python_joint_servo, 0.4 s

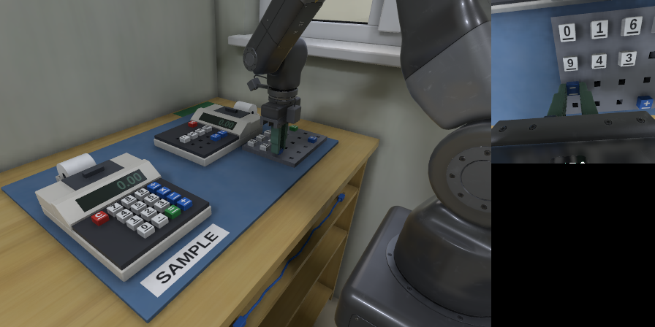R joints 14 40 101 0 40 -16, 460 -165 41, 0 0 -100, 4 -100 0, 19. Torso joints 414. Base. Camera 113 409 377, 54 -68 -50, -78 -62 1
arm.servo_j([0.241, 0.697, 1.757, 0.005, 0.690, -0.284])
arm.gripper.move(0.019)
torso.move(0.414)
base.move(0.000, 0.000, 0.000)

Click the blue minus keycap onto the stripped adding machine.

arm.servo_j([0.192, 0.626, 1.689, 0.001, 0.827, 0.003])
arm.gripper.move(0.000)
